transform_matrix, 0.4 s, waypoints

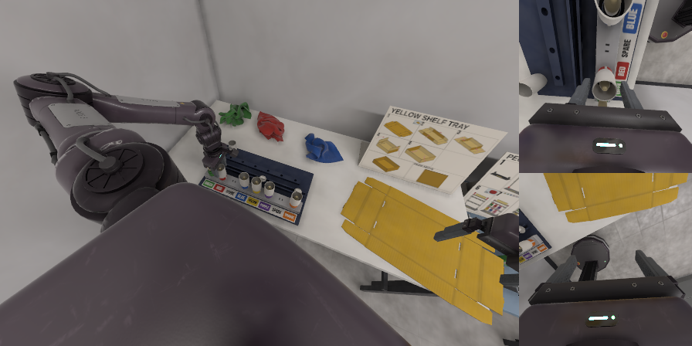R 452 -239 1140, 0 0 -100, 0 -100 0, 110. L 293 472 911, 0 0 -100, -93 -36 0, 56. Base. Head 44 57. Camera 105 50 1541, 39 38 -84, 69 -72 0
right matrix: 1.000 0.000 -0.001 0.452 0.000 -1.000 0.000 -0.239 -0.001 0.000 -1.000 1.140; gripper: 0.110
left matrix: 0.357 -0.934 0.000 0.293 -0.934 -0.357 -0.002 0.472 0.002 0.000 -1.000 0.911; gripper: 0.056
base: 0.000 0.000 0.000
head: 0.766 0.994

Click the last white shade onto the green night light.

right matrix: 1.000 0.000 -0.003 0.452 0.000 -1.000 0.001 -0.238 -0.003 -0.001 -1.000 1.140
left matrix: 0.357 -0.934 0.000 0.294 -0.934 -0.357 -0.002 0.473 0.002 0.001 -1.000 0.919
head: 0.764 0.994
